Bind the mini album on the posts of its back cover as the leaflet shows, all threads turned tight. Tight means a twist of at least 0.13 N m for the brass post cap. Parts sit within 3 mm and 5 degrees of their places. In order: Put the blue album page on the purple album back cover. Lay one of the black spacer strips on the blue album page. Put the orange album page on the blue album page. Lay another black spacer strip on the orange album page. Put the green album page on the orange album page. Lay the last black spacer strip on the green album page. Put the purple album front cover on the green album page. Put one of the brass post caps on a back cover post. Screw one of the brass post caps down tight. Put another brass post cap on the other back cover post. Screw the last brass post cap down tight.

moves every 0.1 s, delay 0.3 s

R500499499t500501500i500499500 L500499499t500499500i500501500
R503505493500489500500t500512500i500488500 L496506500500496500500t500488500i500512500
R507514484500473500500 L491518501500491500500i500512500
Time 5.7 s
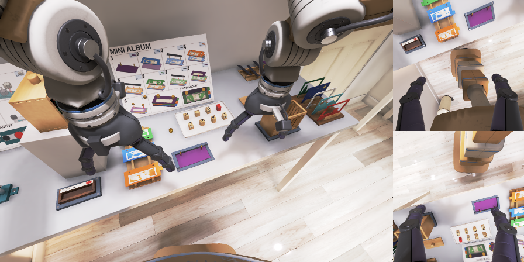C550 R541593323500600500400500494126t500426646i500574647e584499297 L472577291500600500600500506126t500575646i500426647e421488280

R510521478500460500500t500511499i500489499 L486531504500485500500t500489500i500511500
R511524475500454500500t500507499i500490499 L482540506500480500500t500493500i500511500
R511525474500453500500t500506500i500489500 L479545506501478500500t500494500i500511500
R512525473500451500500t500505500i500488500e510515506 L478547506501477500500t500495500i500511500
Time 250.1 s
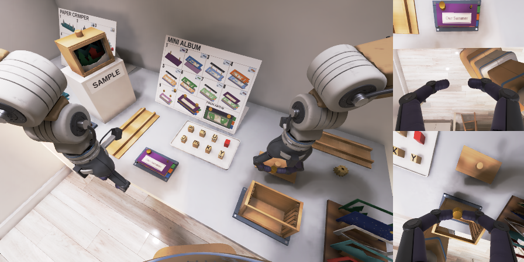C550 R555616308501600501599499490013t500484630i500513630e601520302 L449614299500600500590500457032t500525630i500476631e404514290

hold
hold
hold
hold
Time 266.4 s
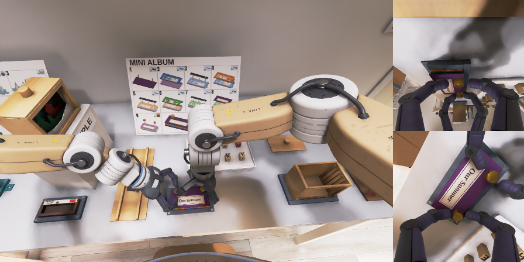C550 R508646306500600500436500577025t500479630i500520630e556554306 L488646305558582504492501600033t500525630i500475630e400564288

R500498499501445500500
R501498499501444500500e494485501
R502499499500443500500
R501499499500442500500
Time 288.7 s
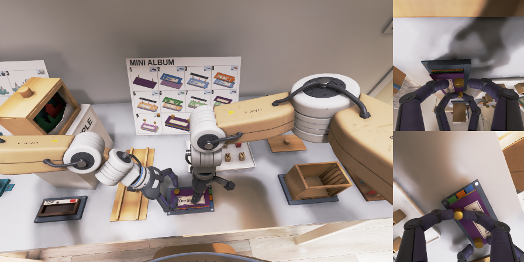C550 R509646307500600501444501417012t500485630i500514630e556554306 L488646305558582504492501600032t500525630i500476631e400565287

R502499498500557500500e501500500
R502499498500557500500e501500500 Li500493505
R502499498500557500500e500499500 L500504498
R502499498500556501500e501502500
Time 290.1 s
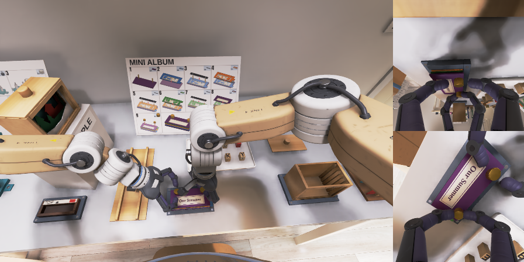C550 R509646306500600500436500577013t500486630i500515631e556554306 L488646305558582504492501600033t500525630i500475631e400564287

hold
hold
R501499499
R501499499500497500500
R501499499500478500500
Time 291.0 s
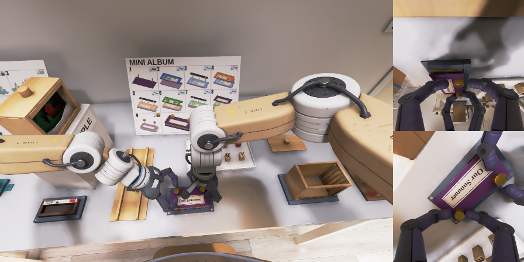C550 R509646306500600500421500562023t500480630i500519631e556554306 L488646305558582504492501600033t500525630i500475630e400565287

R501499499500443500500
R501498500500443500500e492485500
R501499499500443500500 Li500494505
R501499499500443500500
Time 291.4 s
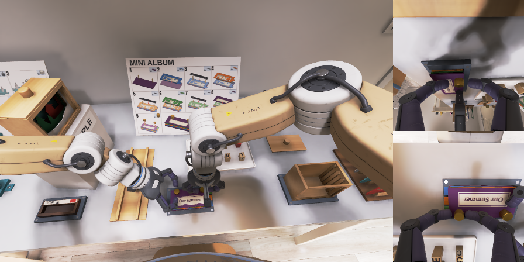C550 R509647306500600500401500485022t500480630i500519631e554549306 L488646305558582504492501600032t500525630i500476630e400565287

R501499499500443500500e497493499
R501499499500443500500e499500500
R501499499500442500500e503501500
R501499499500444500500e500500500
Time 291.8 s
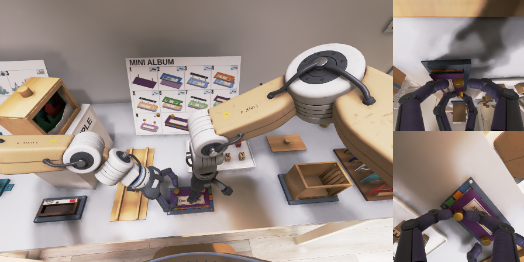C550 R509646306500600501443501418022t500480630i500519631e551543306 L488646305558582504492501600032t500525630i500476630e400565287

R501499499500444500500e500501500
R501499499500442500500e502501500
R501498500500443500500e501500500
R501499499500443500500e498501500
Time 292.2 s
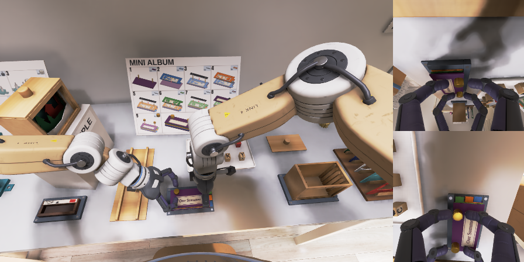C550 R509646306500600500522500402022t500480630i500519631e551542306 L488646305558582504492501600032t500525630i500476630e400564287

R501499499500444500500e499501500
R501499499500442500500e499500500
R501499499500443501500e500501501
R501499499500442501500e501502501
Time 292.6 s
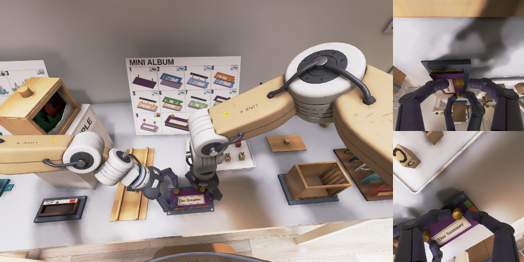C550 R509646306500600500586500449022t500480630i500519631e551542306 L488646305558582504492501600032t500525630i500476630e400565287

R501498499500442500500e500501500
R501499499500442500500e500499499
R501499499500443500500e499501500
R501499499500442501500
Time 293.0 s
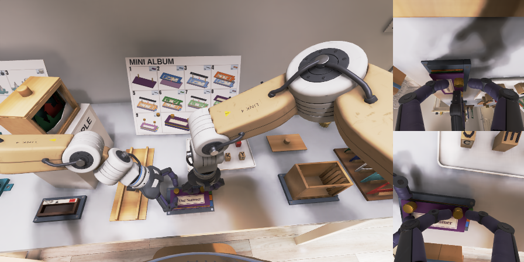C550 R509646306500600500596500528022t500480630i500519631e551542306 L488645305558582504492501600033t500525630i500476631e400564288

R501499499500447501500 L500505498
R501498500500465500500
R501499499500487500500
hold
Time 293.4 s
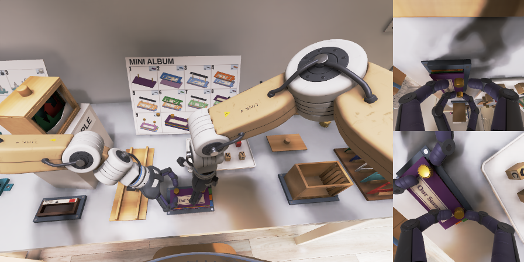C550 R509646306500600500545500589022t500480630i500519631e551541306 L488645305558582504492501600032t500525630i500476630e400564287

hold
hold
hold
R500498500t500506500i500495500
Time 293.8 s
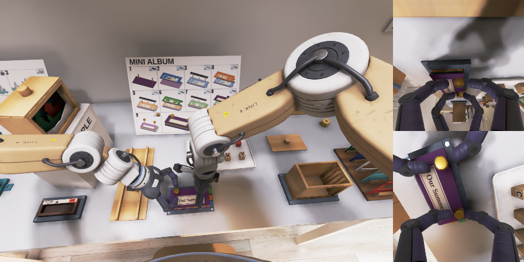C550 R509646306500600500526500597022t500480630i500519631e550539306 L488645305558582504492501600032t500525630i500476630e400564288

hold
Ri500495500
Rt500498500i500499499
Rt500502498i500494496
Rt500506496i500488493
R501499499500504500500t500510494i500485491
R501499499500523500500t500509495i500486492
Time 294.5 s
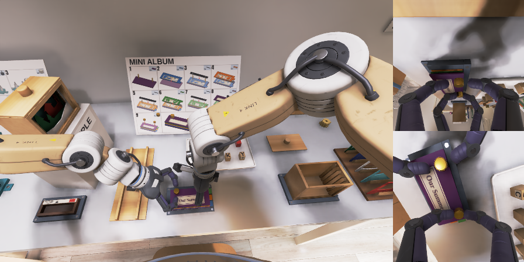C550 R509645307500600500526500597016t500484630i500516631e549539306 L488645305558582504492501600032t500525630i500476630e400564288

R501499499500543500500t500509495i500485492
R501499499500555500500
R501499499501556500500 Li500495506
R501499499500557500500
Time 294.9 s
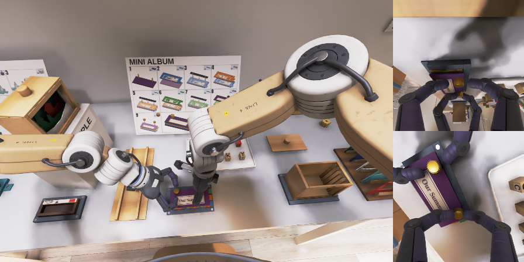C550 R509646307500600500546500589013t500485629i500514630e550540306 L488645305558582504492501600032t500525630i500476630e400564288

R501499499500557500500
R501499499500557500500
R501499499500558500500
R501499499500557500500 Li500494505
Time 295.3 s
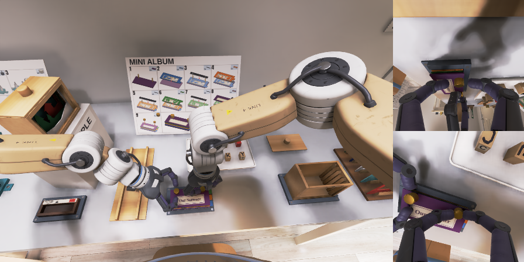C550 R509646307500600500596500528013t500485629i500514630e553546306 L488645305558582504492501600032t500525630i500476631e400564288

R501499499500557500500
R502499499500557500500e501505499
R502499499500556500500e499498500
R502499499500557500500e499498500 L500505498i500494505
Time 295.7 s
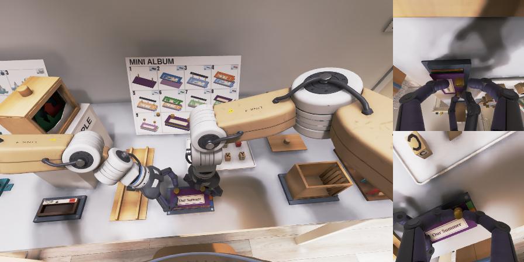C550 R509646306500600500586500449012t500485629i500514630e556551306 L488645305558582504492501600032t500525630i500476631e400564288

R502499499500558500500e500500500
R502499499500557500500e499499500
R502499499500558500500
R502499499500556500500e500501500
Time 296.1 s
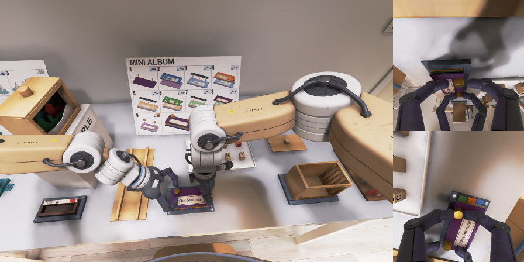C550 R509646306500600500522500403012t500485629i500514630e556553306 L488646305558582504492501600032t500525630i500476631e400565287

R502499499500557500500e500499500
R501499499500558500500e499497500
R501499499500558500500e500502499
R501499499500556500500e500499500
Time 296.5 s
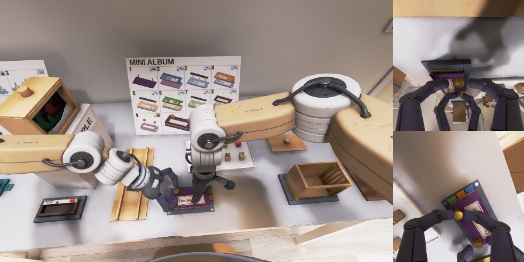C550 R509646306500600500444500417012t500485629i500514630e556554306 L488646305558582504492501600032t500525630i500476631e400564287

R501499499500558500500e500499500
R502499499500557500500e501501500
R502499499500558500500e501500500 Li500494504
R502499499500558500500e501501500
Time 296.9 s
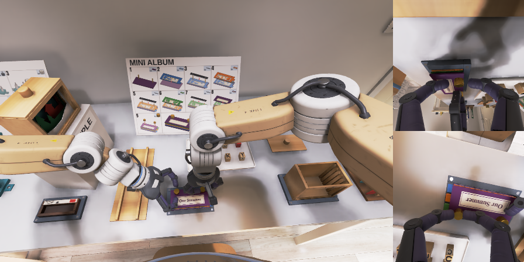C550 R509646306500600500401500484012t500485629i500514630e556554306 L488646305558582504492501600032t500525630i500476631e400564287

R502499499500554500500e500499500
R502499499500535500500
hold
hold
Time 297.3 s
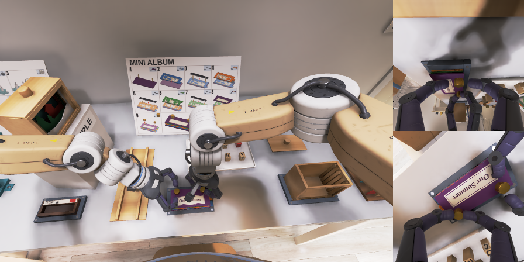C550 R509646306500600500421500562012t500485629i500514630e556554306 L488646305558582504492501600032t500525630i500476630e400565287

Li500494505
Rt500507496i500489494
Rt500502499i500496499
Rt500499500i500501500
Rt500497500i500503500
Rt500495500i500504499
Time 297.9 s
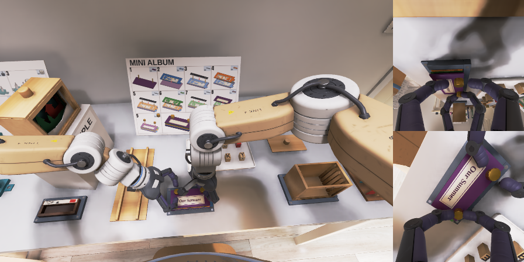C550 R509647307500600500436500577012t500485629i500514630e556554306 L488646305558582504492501600032t500525630i500476630e400565287

hold
Rt500498500i500502500
hold
R500499499500497501500t500500501
R500499499500478501500
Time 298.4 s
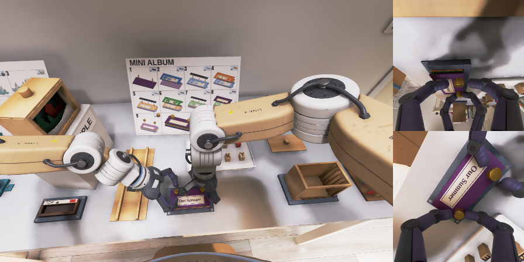C550 R509647306500600500436500577021t500481629i500518630e556554306 L488646305558582504492501600032t500525630i500476630e400565287

R501499499501457500500t500499501e495488501
R501499499501446500500
R501498499500444500500
R501498499500442500500e493485501
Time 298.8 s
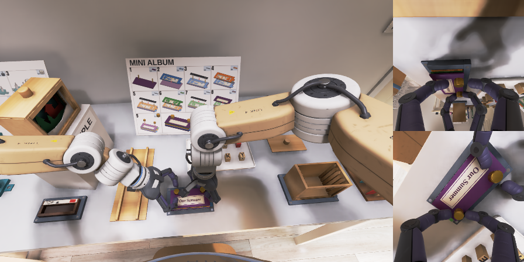C550 R509647306500600500427500568022t500480630i500519630e556553306 L488646305558582504492501600032t500525630i500476630e400565287

R501499499500442500500
R501499499500442500500
R501498499500442500500
R501499499500443500500e494493499
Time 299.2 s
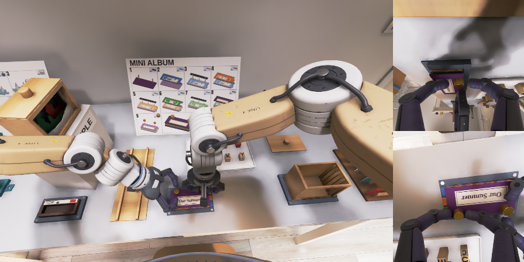C550 R509647306500600500400500496023t500480630i500519630e554547306 L488646305558582504492501600032t500525630i500476630e400565287

R501499500500443500500e499497499
R501499499500443500500e499501500 L500505498
R501499499500443500500e499501500 Li500494506
R501499499500442500500e502502500
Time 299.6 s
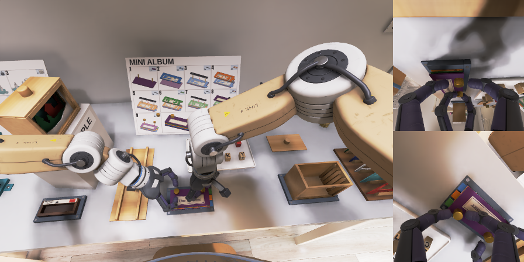C550 R509646306500600500435500424023t500480630i500519630e551542306 L488646305558582504492501600032t500525630i500476630e400564287

R501498499500442500500 Li500494506
R501499499500444500500e500498499
R501498499500444501500e502502501
R501499499500444501500e501502501
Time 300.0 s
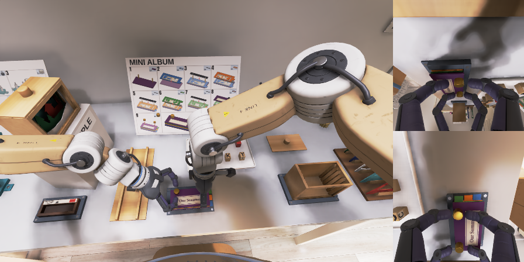C550 R509646307500600500512500401023t500480630i500519630e551542306 L488646305558582504492501600032t500525630i500476631e400565287

R501499499501442500500e499501500
R501498499501442500500e500501500
R501499499500443500500
R502499499500443500500e500499500
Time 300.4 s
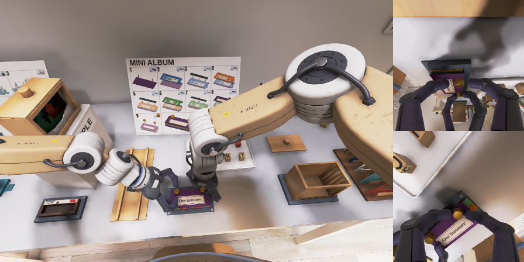C550 R509646306500600500580500439023t500480630i500519630e551542306 L488646305558582504492501600032t500525630i500476631e400565287

R501499500500443500500e502502500
R501499500500442500500e502502500
R501499499500443500500e499500500 L500504498
R501499498500442500500
